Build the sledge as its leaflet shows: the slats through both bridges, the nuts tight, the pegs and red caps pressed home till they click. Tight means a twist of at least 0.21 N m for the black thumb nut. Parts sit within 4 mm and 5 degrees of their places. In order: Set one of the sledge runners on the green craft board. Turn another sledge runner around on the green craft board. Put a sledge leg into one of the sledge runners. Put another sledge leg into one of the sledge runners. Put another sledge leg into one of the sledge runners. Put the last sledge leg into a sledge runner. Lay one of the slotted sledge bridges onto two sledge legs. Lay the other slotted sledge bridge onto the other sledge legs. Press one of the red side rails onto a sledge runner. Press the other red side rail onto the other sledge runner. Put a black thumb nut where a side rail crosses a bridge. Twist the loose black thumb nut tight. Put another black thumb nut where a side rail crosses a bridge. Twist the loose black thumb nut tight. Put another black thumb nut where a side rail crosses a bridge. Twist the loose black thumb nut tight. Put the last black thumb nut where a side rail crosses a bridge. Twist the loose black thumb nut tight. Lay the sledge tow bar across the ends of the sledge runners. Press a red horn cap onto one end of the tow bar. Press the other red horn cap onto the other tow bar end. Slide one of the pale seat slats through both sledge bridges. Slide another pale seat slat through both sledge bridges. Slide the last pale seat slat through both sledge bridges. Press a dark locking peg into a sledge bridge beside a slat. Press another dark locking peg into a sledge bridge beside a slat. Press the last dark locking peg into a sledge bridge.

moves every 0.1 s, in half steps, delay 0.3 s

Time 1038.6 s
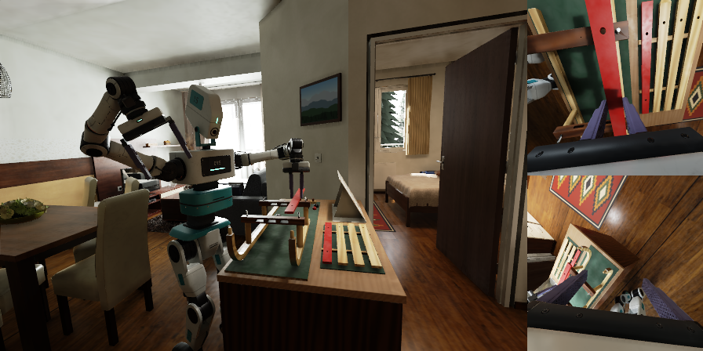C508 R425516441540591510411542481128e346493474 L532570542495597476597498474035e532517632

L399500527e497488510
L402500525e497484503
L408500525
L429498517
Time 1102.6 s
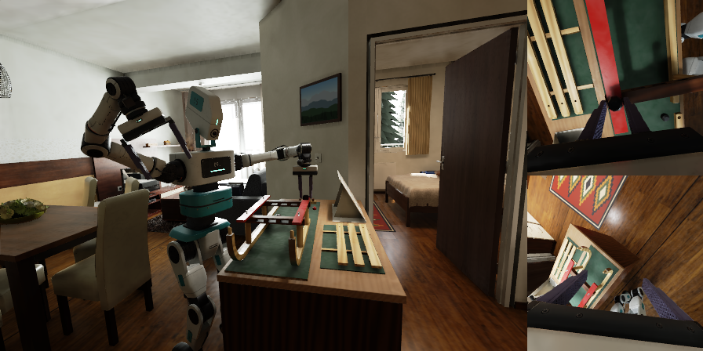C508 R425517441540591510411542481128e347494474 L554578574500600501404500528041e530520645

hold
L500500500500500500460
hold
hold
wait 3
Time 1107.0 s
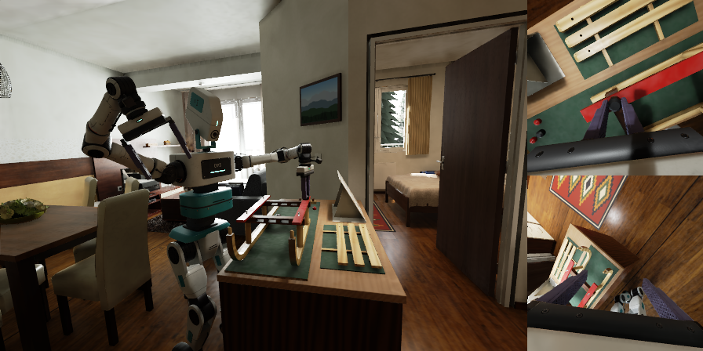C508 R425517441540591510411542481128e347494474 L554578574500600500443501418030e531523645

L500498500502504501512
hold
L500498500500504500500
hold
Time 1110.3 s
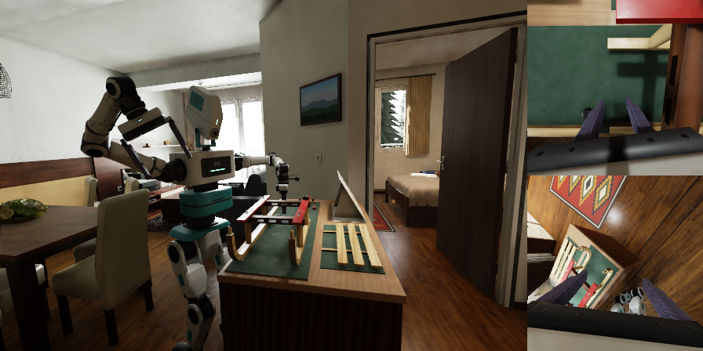C508 R425516441540591510411542481128e347493474 L526608606500600501488501401049e514531679

hold
B500500501
B500500511
B500500528
R504500501 L499500502 B500500544
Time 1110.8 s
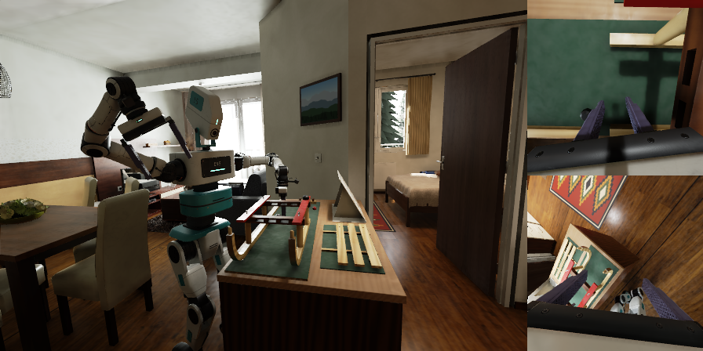C508 R425517441540591510411542481128e347493474 L526611607500600501489501401049e514532680

B500500553
B500500553
B500500544
B500500528
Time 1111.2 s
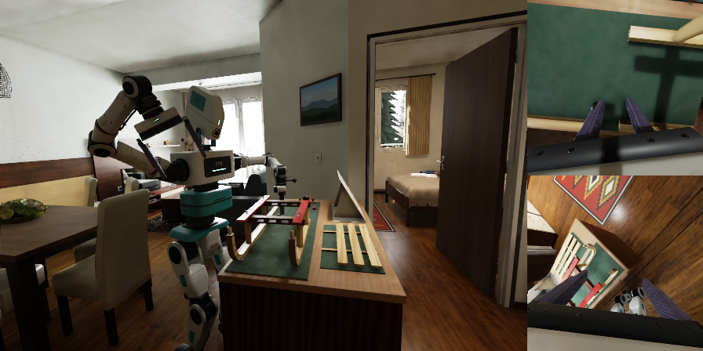C508 R440517443539591514413542473128e356493470 L523611619500600501499501400049e506532688

B500500511
R496500499 L501500498
hold
hold
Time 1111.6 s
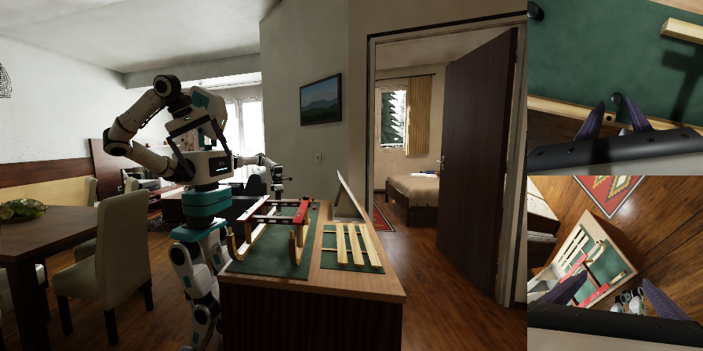C508 R457517448537591518417541463128e373493463 L519611632500600501511501401049e492532701

hold
hold
hold
hold
hold
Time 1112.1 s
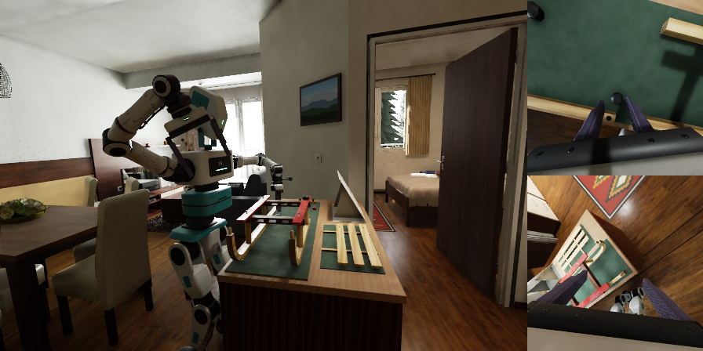C508 R456517448537591518417542463128e372493464 L519611631500600501510501401049e492532700

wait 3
Re495494496 L497518495498498499500e506492496
L497538491498496499500
L498548493
L501548498500498500500
L501528498
hold
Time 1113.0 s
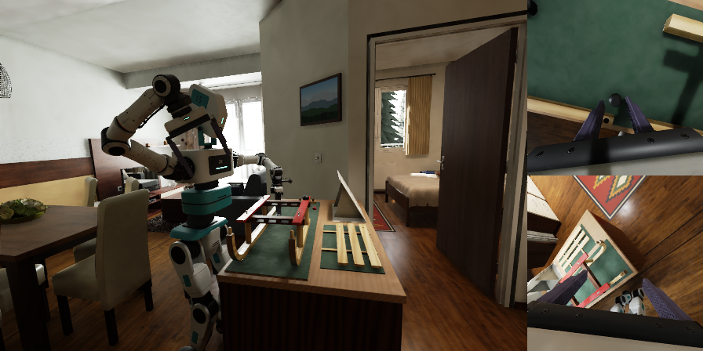C508 R456517448538591518417542463128e371493463 L519618630500600500512500401049e494532699

hold
L500498500500500500460
L500500500500500500460
L500500500500500500460
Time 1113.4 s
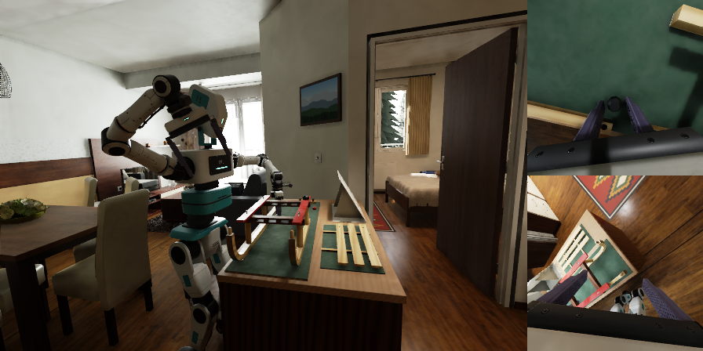C508 R456516448538591518417542463128e371493463 L519621630500600500513500401049e495533698

hold
L500500500500500500460
L500500500500500500470
hold
hold
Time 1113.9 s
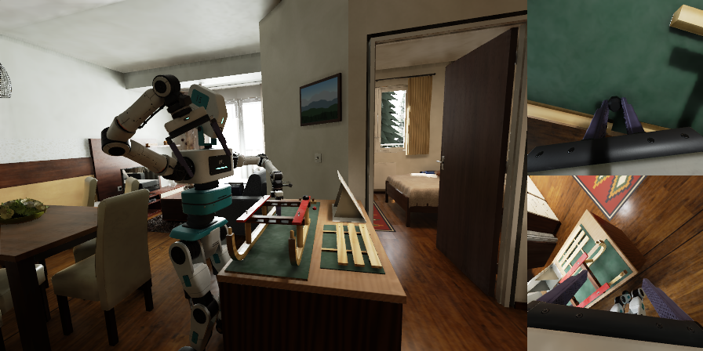C508 R456517448537591518417542463128e371493463 L519621630500600500513500401030e495533698

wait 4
L499476497
L496448494
L490424486
L484410478
L483404476
L481404475
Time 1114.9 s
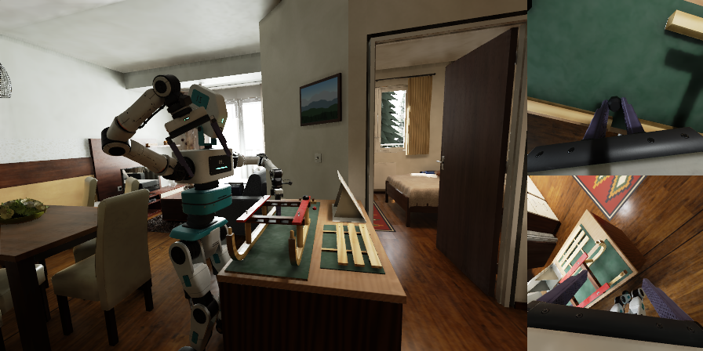C508 R456516448537591518417542463128e371493463 L518616629500600500513500401030e494532699

L479404472
Re500500500 L479406472e526472477
L476416465
L468428456
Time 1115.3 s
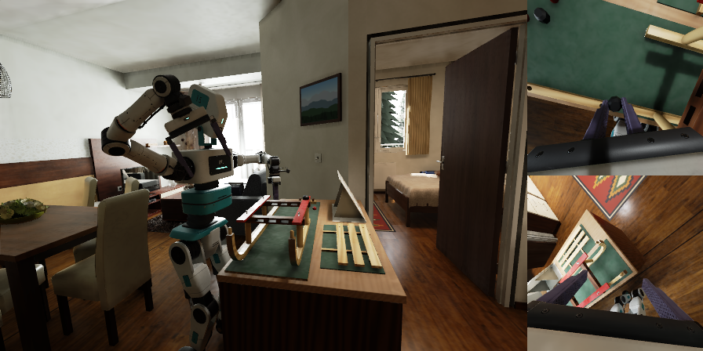C508 R456517448537591518417542463128e371493463 L515595624500600500513500401030e496528697

L456452440
L447472424
L444482419
L447486424e545472412
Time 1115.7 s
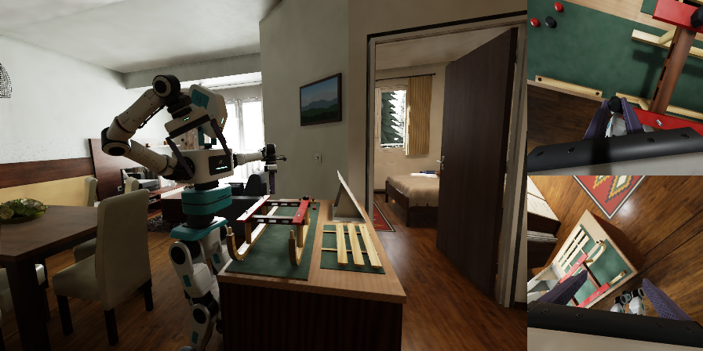C508 R456516448537591518417542463128e371492463 L508575615500600500513500401030e506521686

L456490440
L470494457497496501500
L484498478497474501500
L496500494500446500500
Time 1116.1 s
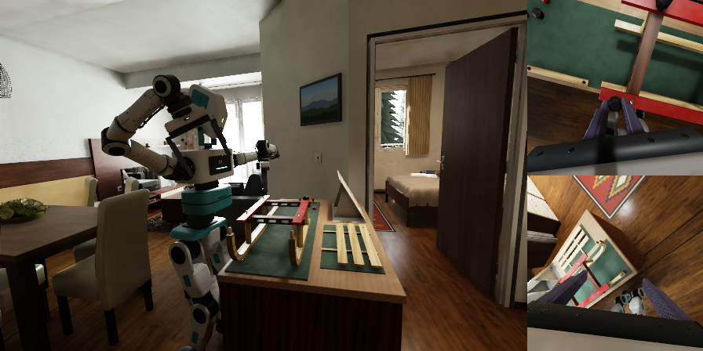C508 R456517448537591518417541463128e371492463 L497571600500600501513501401030e515517671

L500500500500420500500
L500500500500402500500e496484507
L500500500500396500500
L500500500500394500500
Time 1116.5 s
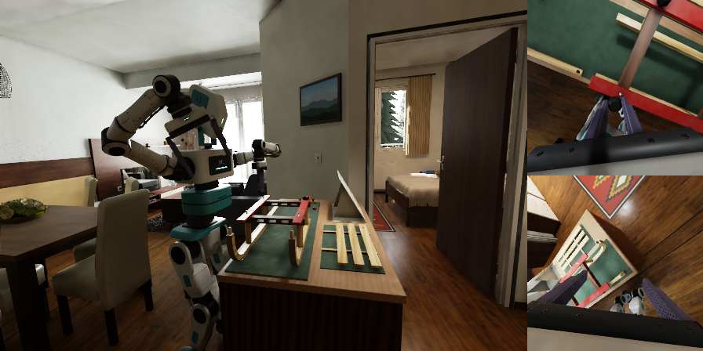C508 R456516448537591518417542463128e371493463 L493570594500600501533501406030e518514664

L500500500498394499500
L500500500498394499500e492482506
L500500500500394500500
L500500500500398500500
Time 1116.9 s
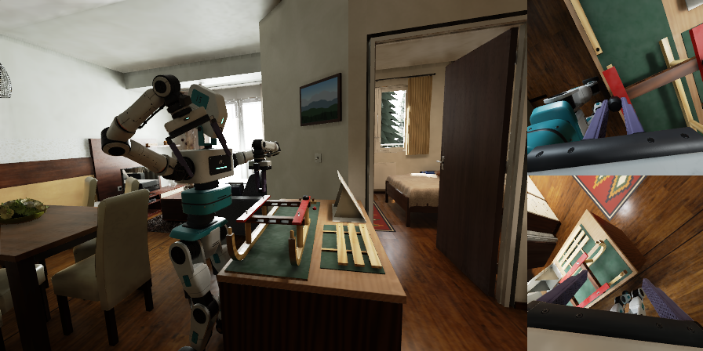C508 R456517448537591518417542463128e371493463 L493570594500600501590500456030e517511665

L500500500500418500500
L500500500500440500500
L500500500500464500500
L500500500500482500500e496490499
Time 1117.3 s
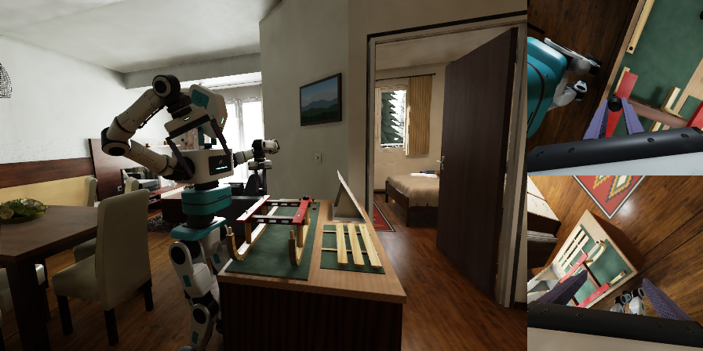C508 R456517448537591518417542463128e371493463 L493570594500600500594500534030e515508666

hold
L500498500500498500500
hold
hold
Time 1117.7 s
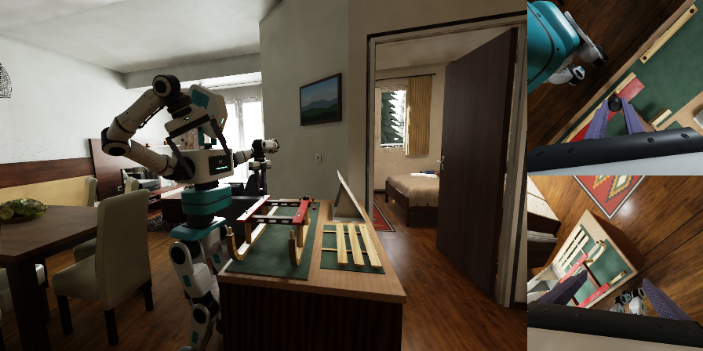C508 R456516448537591518417542463128e371493463 L493570594500600500579500562030e515506666

hold
L509508492
L516516484
L516518482
L513518485
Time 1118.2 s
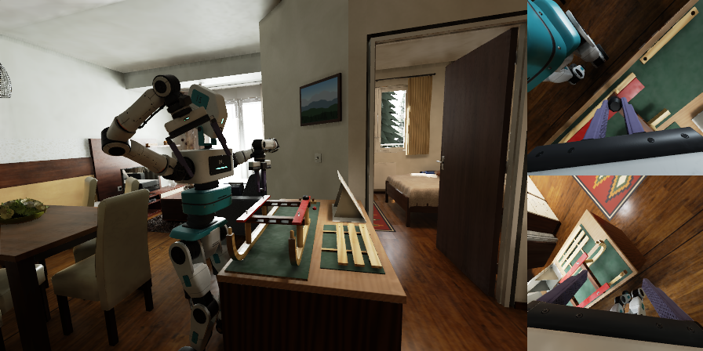C508 R456517448537591518417542463128e371493463 L493570594500600500578500562030e515506666

L509518492
L503516497
hold
hold
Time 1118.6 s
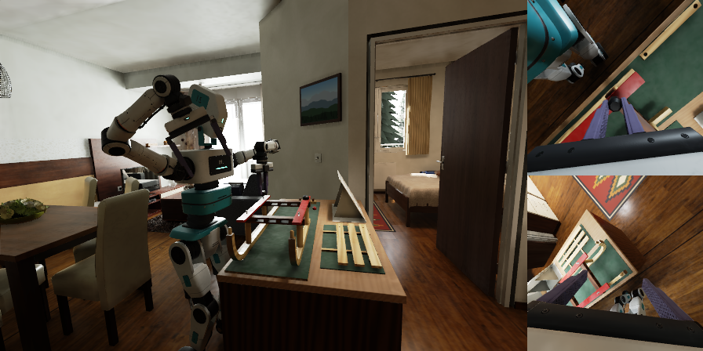C508 R456517448537591518417542463128e371493463 L496575591500600500578500562030e517509663

hold
L502506501
L502510501
L500510500
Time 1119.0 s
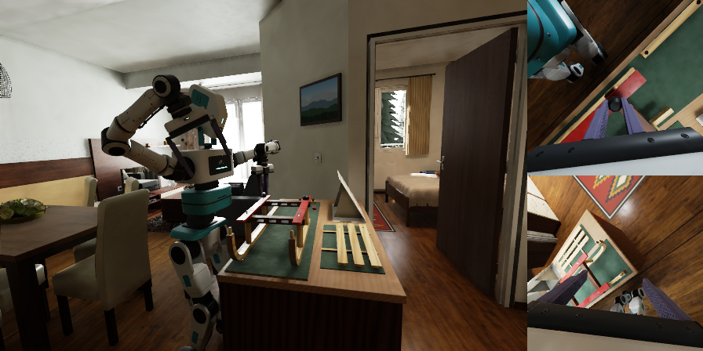C508 R456517448537591518417542463128e371493463 L496576590500600500578500562030e517509663

L500508500500504500500
L499506502500526500500
L501506503502550501500
L501506503502574501500
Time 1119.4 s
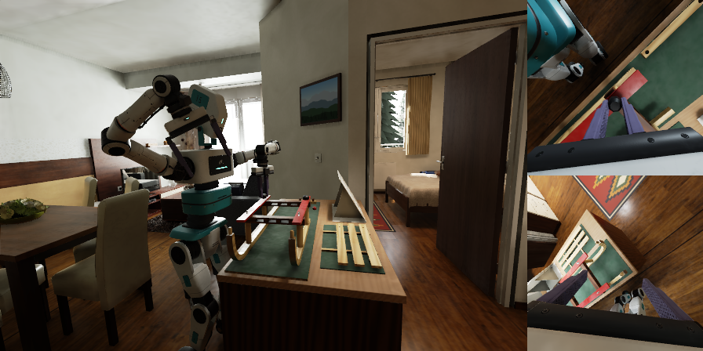C508 R456516448537591518417542463128e371493463 L497578590500600500579500562030e517510663

L501506503500592500500e501508496
L501506503501600498500
L501506503501600498500
L501506503501600498500
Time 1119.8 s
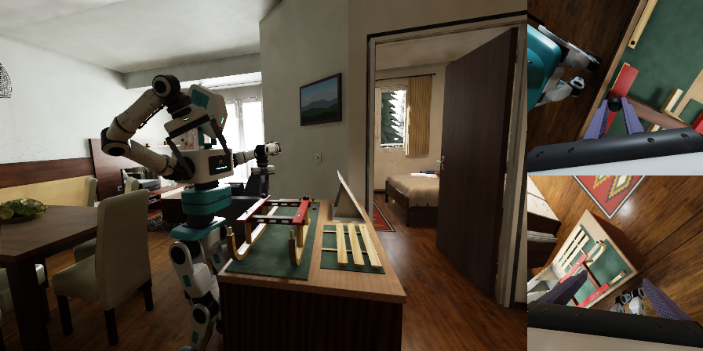C508 R456517448537591518417542463128e371493463 L496578590500600500597501523030e517512663

L504506501501600498500
L504506501501600498500e501506496
L504504501501600498500
L503504503501600498500
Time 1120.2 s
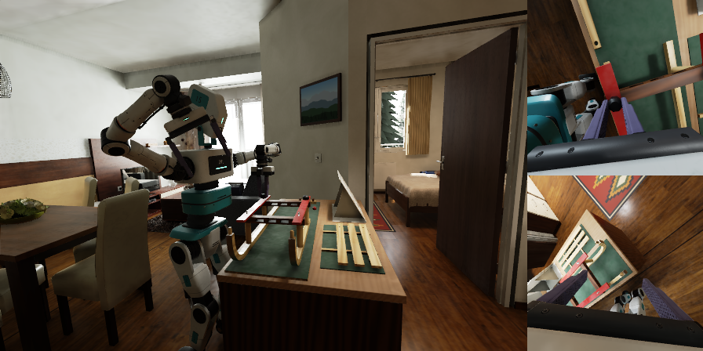C508 R456517448538591518417542463128e371493463 L496578590500600500586500450030e518514663

L504504501501600498500
L504504501501600498500e503506499
L504504501499600497500
L504504501499600497500
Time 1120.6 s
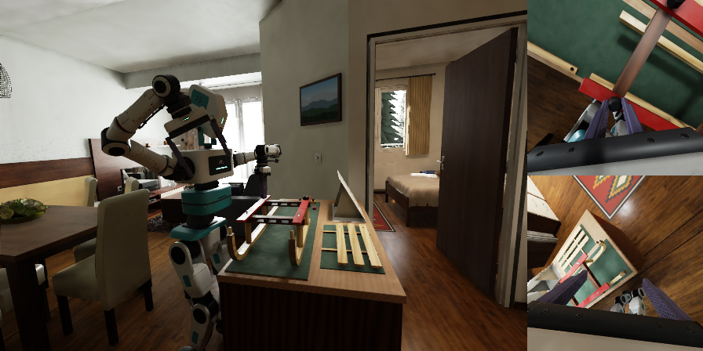C508 R456517448538591518417542463128e371493463 L496578590499600500529500404030e518516662

L504504501498602499500
L504504501498602499500
L502504501499600497500e501506498
L502504501498600499500
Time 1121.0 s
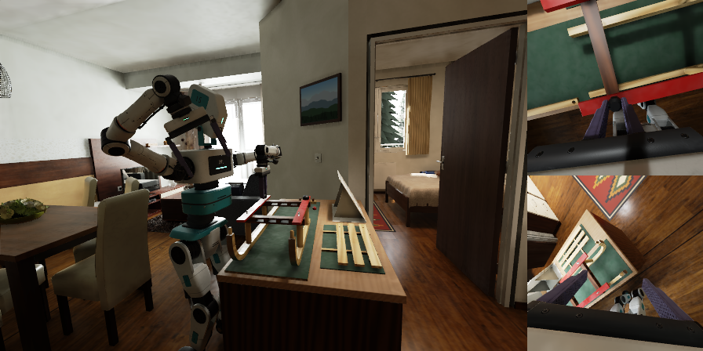C508 R456517448537591518417542463128e371493463 L496578590499600500455500411030e519518662

L502504501498598499500
L502504501500582500500
L502504501500564500500
L501504503498536499500
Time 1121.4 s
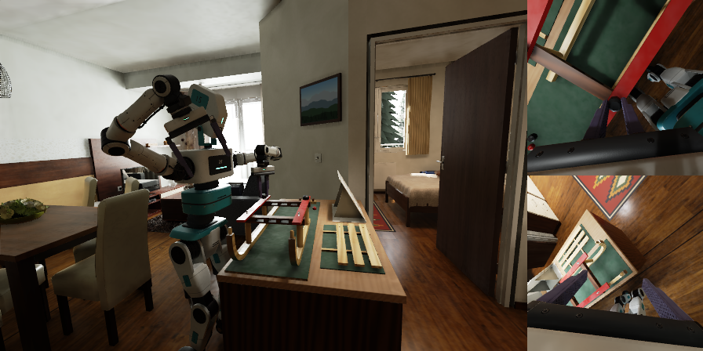C508 R456516448538591518417542463128e371492463 L496578590499600500406500466030e519520662

hold
L502504501500504500500
L502504501500502500500
L500500500
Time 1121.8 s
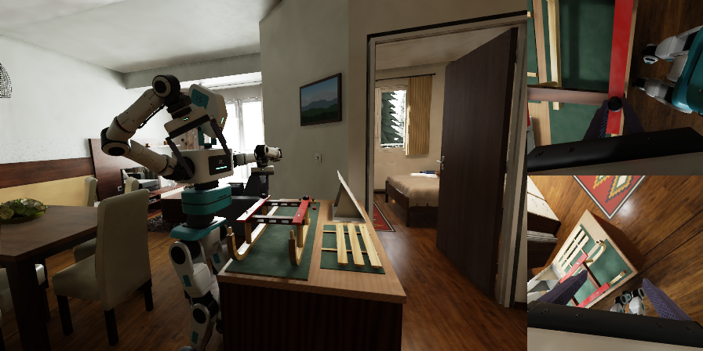C508 R456517448538591518417542463128e371492463 L496578590500600500400500504030e519522661

hold
hold
hold
L502500501500498500511
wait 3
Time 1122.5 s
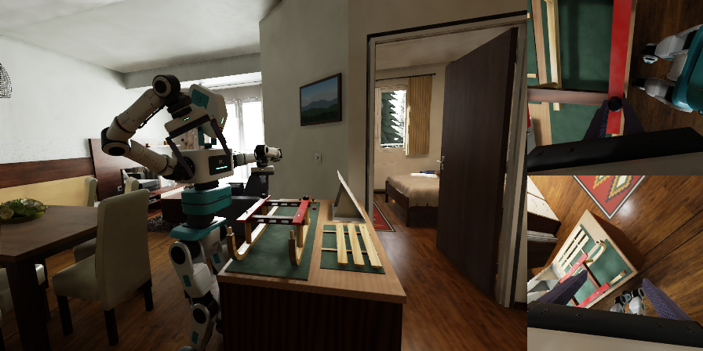C508 R456516448537591518417542463128e371492463 L496578590500600500400500505030e519522661

hold
L500502500500480500500
L500504500500452500500
L500502500500422500500
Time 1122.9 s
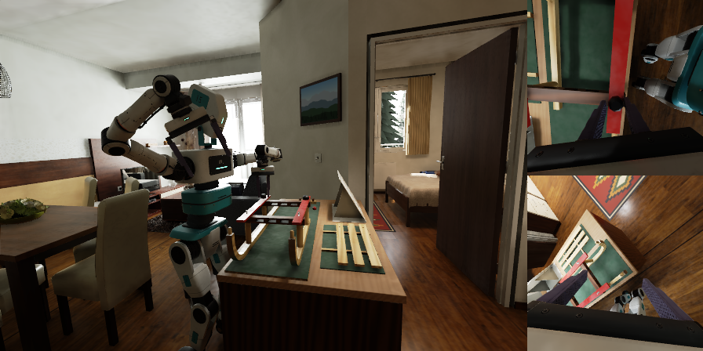C508 R456516448537591518417542463128e371492463 L497578590500600500400500504041e519522661

L500500500500402500500
L500500500500394500500e497486501
L499500502500392500500
L499500502500392500500
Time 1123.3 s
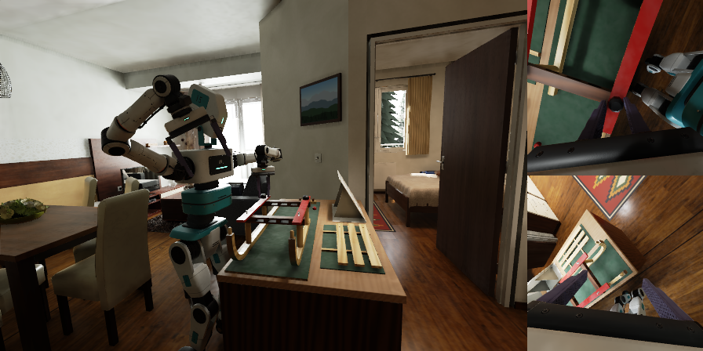C508 R456516448537591518417542463128e371492463 L497578590500600500405500470041e519522662

L498500499502392501500
L499500497502392501500e500484500
L501500498500390500500
L502500501500390500500
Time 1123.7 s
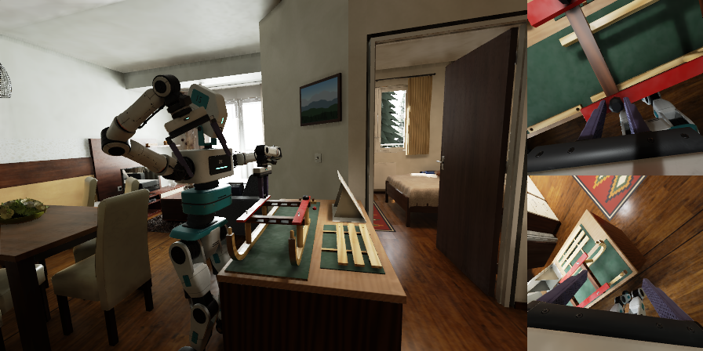C508 R456517448537591518417542463128e371492463 L497578591500600500457500410041e519520662

L500500500500392500500
L500500500500392500500
L500500500500392500500e497486503
L499500502500392500500
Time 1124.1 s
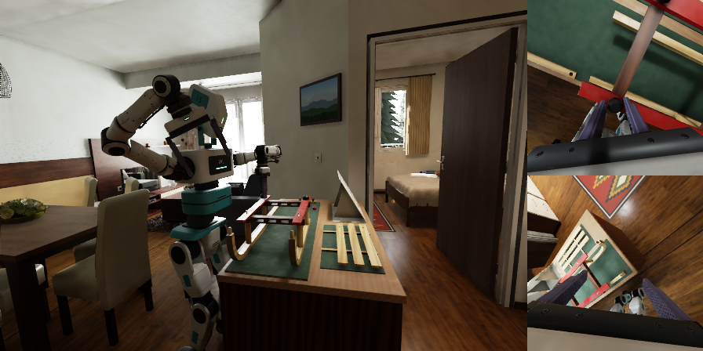C508 R456516448537591518417542463128e371492463 L497578591500600500538500408041e519517662

L500500500500392500500
L500500500500390500500e496484501
L500500500501390498500
L498500499501392498500
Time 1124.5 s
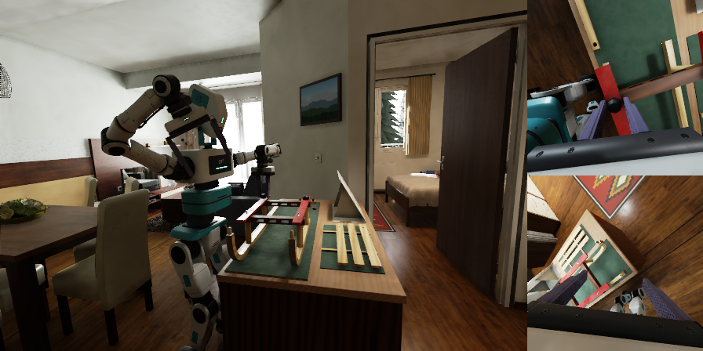C508 R456516448537591518417542463128e371492463 L497578591499600500597501475041e518514663

L500500500500392500500
L500500500500392500500
L500500500500392500500e496484501
L500500500500392500500
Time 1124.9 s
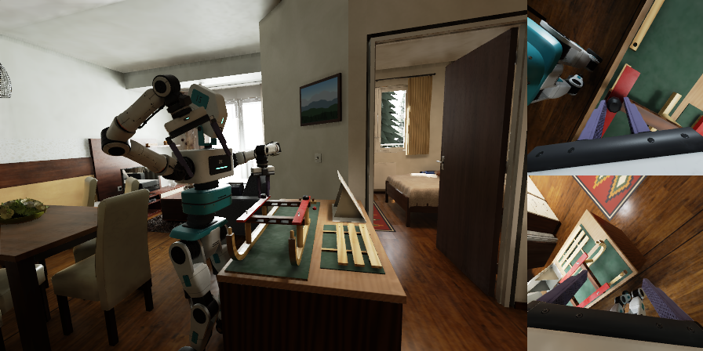C508 R456516448537591518417542463128e371492463 L497578591500600500588500547041e518512663

L500500500500392500500
L500500500500390500500
L500500500500392500500e496484501
L500500500500406500500
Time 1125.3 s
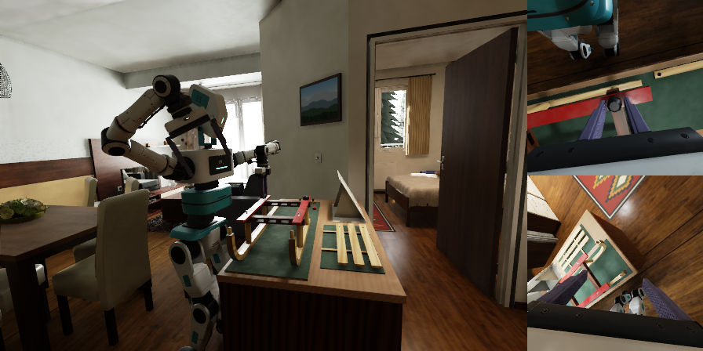C508 R456517448537591518417542463128e371492463 L497578591500600500525500597041e517509663

L500500500502426501500
L500500500500456500500
L500500500500484500500
hold
